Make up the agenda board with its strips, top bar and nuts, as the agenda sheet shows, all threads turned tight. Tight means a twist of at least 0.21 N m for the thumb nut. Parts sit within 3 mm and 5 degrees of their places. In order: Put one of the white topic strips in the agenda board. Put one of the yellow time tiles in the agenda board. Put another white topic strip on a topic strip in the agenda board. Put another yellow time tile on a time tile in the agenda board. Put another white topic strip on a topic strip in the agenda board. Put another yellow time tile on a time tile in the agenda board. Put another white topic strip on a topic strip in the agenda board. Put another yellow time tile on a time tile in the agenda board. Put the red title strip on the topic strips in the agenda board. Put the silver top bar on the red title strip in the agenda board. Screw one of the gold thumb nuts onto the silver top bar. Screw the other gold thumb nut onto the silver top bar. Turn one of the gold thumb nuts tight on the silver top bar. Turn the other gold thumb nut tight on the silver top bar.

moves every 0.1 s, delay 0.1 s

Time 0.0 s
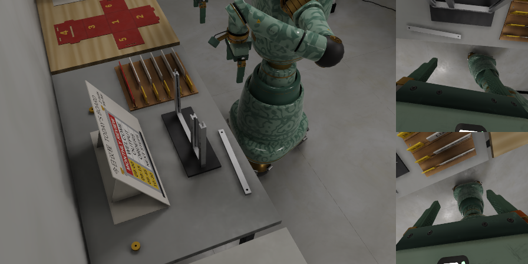C550 R501725603500600500479500598110e495666674 L530715506500600501478499598110e597682487

hold
R501497500 L501497500
R501492500e504489500 L501492500e500495500
R501485501e507479501 L501485500e500489500
R502478501500500501500e509474501 L502478501e501483500
R502474500e509473500 L502474501e501480501
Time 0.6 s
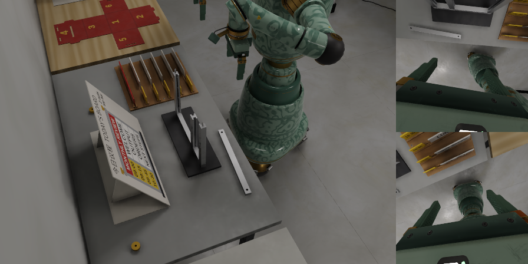C550 R501718603499600500479500598110e498658674 L531709506500600501478499598110e597677487

R500476500e509474500 L501475500500500501500e500480501
R499479500e507477501 L500479500e501480501
R500480501e506478501 L501480500e501479501
R501478501e507477500 L501478500e500478501
R501478500e507477500 L500478500499500500500e500479501
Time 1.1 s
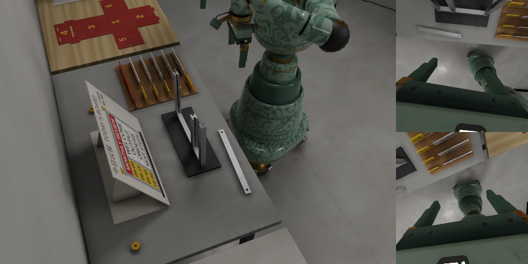C550 R501706603499600500479500598110e502645674 L531696506499600501478499598110e598666488

R500482500e505480500 L500481500e500481501
R499481500e505479500 L500481500e501480501
R500479500e506477500 L500479500e501478501
R501479500e506477500 L501478501e500479501
R500479501e505478500 L500479501e499480501
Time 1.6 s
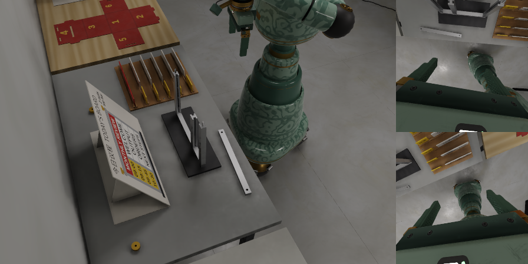C550 R501696603499600500479500598110e505635674 L531686506500600500478500598110e598656489

R500482500e504480500 L499483500e500481501
R500489500e503484499 L500488500e501485501
R500496500500500499500e501493499 L500495500
L500499500
hold
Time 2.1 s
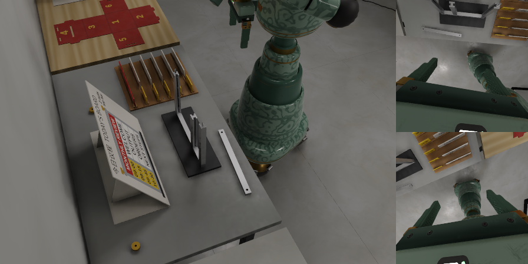C550 R501690603500600500479500598110e507626673 L530680506500600500478499598110e598648489

L500499500500500500500
hold
hold
B502503502
B505509505
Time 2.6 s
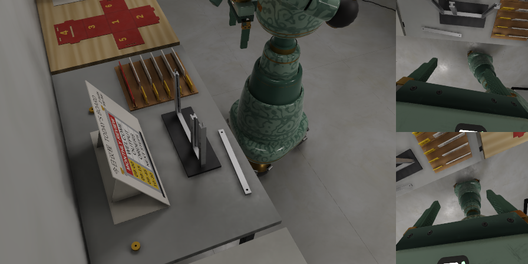C550 R501690602500600500479500598110e506626673 L530680506500600500478500598110e598648488

B508517509
B511524513
L501500497 B515530517
B518536521
B520541523
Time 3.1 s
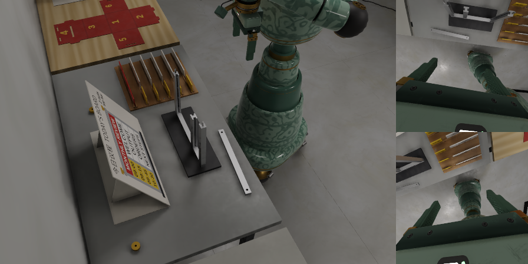C550 R499690584500600500474500597110e502626658 L533680489500600500474500596110e601648478

B522546525
B524550528
B525553530
B526556531
B526555531
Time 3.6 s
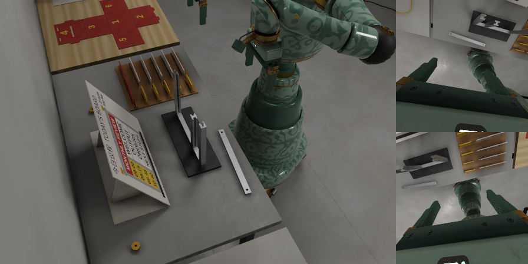C550 R498690539500600500463500593110e492626611 L543680449500600500462499593110e613648444

B527556531
B526555530
B525552529
B524549528
B521545525
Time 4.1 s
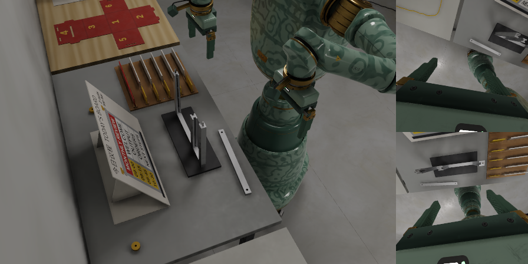C550 R502690500500600501454500589110e489626574 L556680415500600501453499588110e624648420

B519541522
B517535519
B514528516
B511522513
B507515508
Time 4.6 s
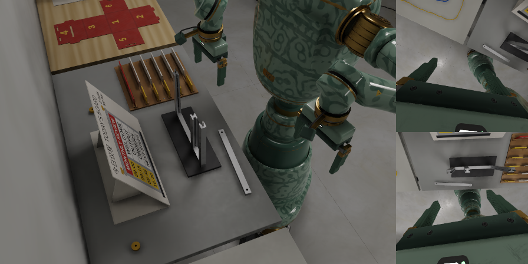C550 R507690472500600501447500585110e489626543 L568680391500600501446499584110e637648400

B504507504
hold
hold
hold
hold
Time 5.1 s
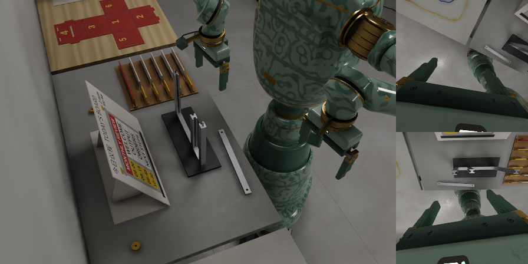C550 R508690468500600500446500584110e489626537 L570680388500600500445500584110e639648396

R500500502500500500460
R494500517500503500460
R488499534500506500460
R482499549500508500460
R479499559500510500460
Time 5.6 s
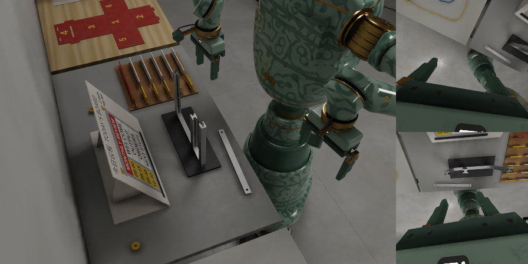C550 R503690481500600500453500588037e484626550 L570680388500600501446499584110e639648396

R478499563500513500488
R478499563501516500500
R478499563501518500500
R478499563501520500500
R477499564501521500500
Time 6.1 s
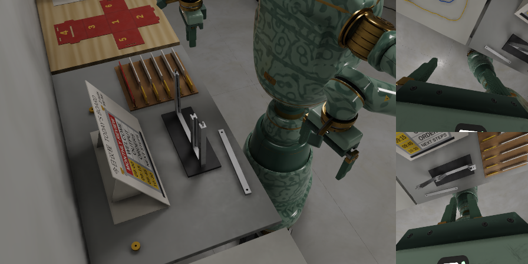C550 R491689515500600499482501598025e480628587 L570680388500600501445499584110e639648396

R477499564501521500500
R478499563501520500500
R478499563502520500500
R477499564502521500500
R477500564501521500500
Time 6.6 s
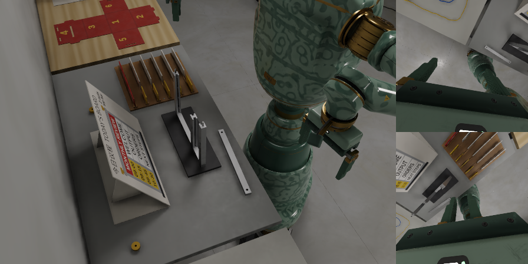C550 R479689550500600499521501598025e493641621 L570680388500600501445499584110e639648396

R477500564501521500500
R478502563502521500500
R479511561502521500500
R480522557502521500500
R484538545502521500500e526521516
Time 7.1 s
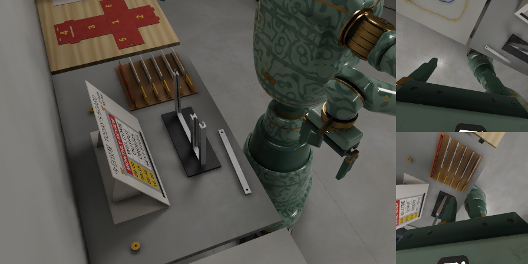C550 R468695583501600498557501582025e509663638 L570680388500600500445499584110e639648396

R488552533502521501500e524517512
R493560519501520501500e517514507
R496564507500520501500e510506504
R499567502500520501500e503496502
R500567500500518501500e493488498
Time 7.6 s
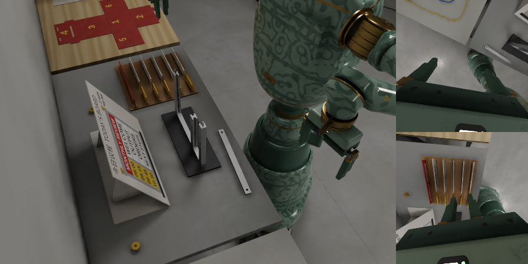C550 R464728592500600500584500555025e517667641 L570680388500600500445499584110e639648396

R501566500500514500500e484487493
R500565500499512500500e475489487
R500562500499510501500e472491483
R501556500499507501500e472498480
R500544500e478503481
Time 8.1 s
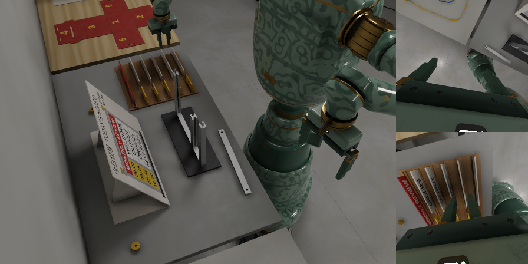C550 R465762593501600500593499536025e503662633 L570680388500600500445500584110e639648396

R500531499e486507486
R501516499
R501507500500501501500
R500502500
R500501500500500500500
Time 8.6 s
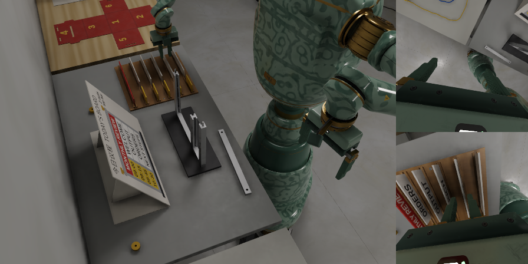C550 R465771593500600500594500535025e499664629 L570680388500600500445499584110e639648396

hold
hold
hold
R502509500
R503519500
R503522500
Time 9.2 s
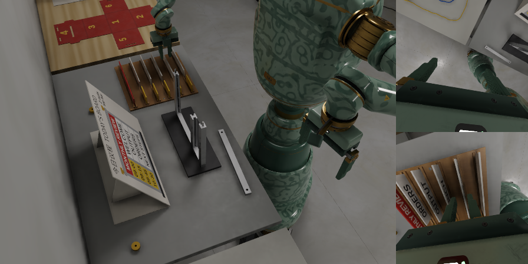C550 R465774592500600500594500535025e497666627 L570680388500600500445499584110e639648396

R502520499
R502511499
R501503500
hold
R500499500499500500474
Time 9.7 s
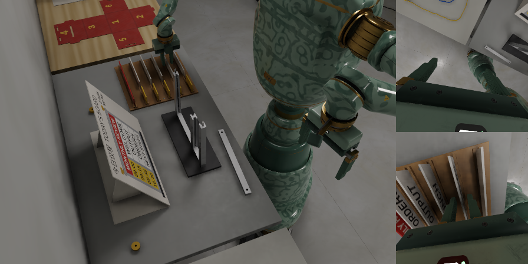C550 R466781592500600500594500535025e494668624 L570680388500600500445499584110e639648396

R500499500
hold
hold
hold
hold
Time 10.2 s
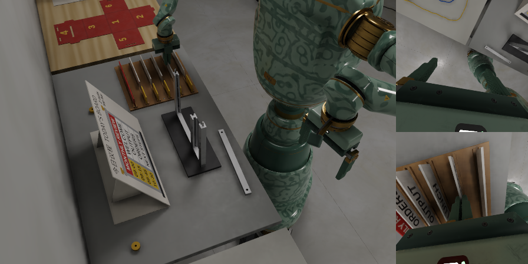C550 R466781592500600500594500535003e494668625 L570680388500600500445499584110e639648396

R500484500
R500466500
R499452495
R497444489
R495440483
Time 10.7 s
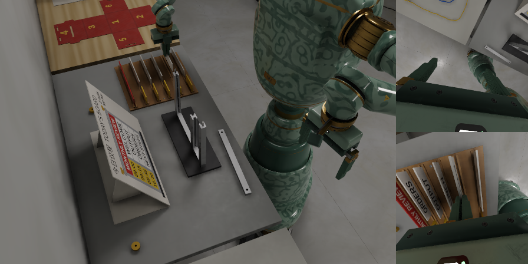C550 R465761590500600499594501535003e503663633 L570680388500600500445499584110e639648396

R495440479
R497442476
R499444471501500500500
R502448464
R505454458
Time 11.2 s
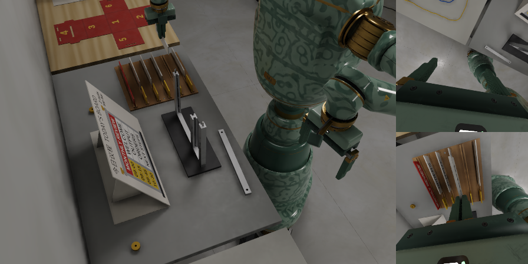C550 R464733577499600500594501535003e505660635 L570680388500600500445500584110e639648396

R509462452500500499500
R513469447
R516478443
R518486441e467492458
R521493440e468492451
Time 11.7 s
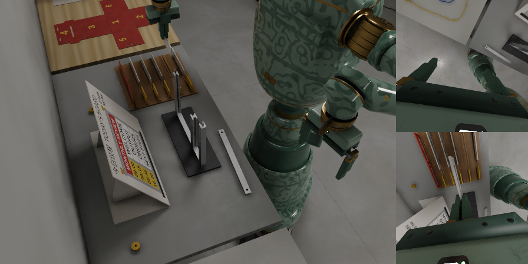C550 R471716546500600500594500535003e486656616 L570680388500600500445500584110e639648396

R522497441
R522499441
R521499440
R521500441
R521501444
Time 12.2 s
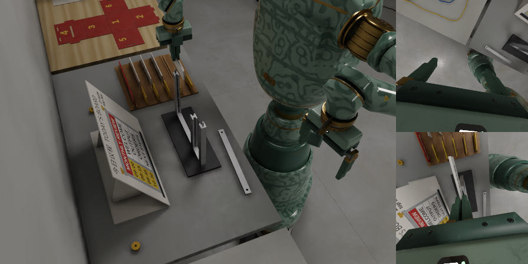C550 R481715516500600501594500535003e475654591 L570680388500600500446500584110e639649396

R518504453
R513507465
R507513481
R501517494
R499512500
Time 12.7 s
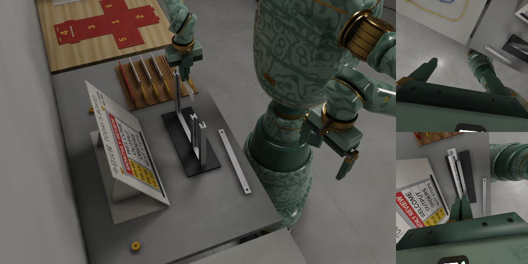C550 R488719497500600500594500535003e473657567 L570680388500600500446500584110e639649396

R500505501
hold
R500501500
hold
hold
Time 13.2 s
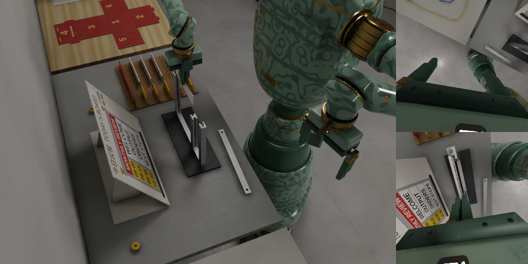C550 R487722497500600500594500535003e473659567 L570680388500600500445499584110e639649396

hold
R500501501500500499500
R500503502
R500505502
R500508501
R500509500
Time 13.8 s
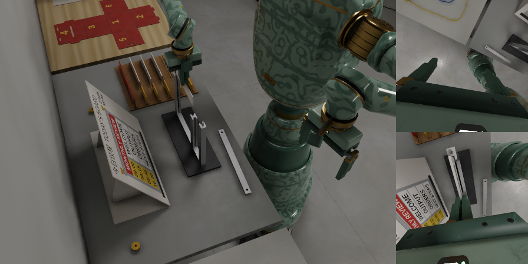C550 R487724498501600500594499535003e473661568 L570680388500600500445499584110e639649396

R500511500
R500515501
R500519502
R500520502
R500521501
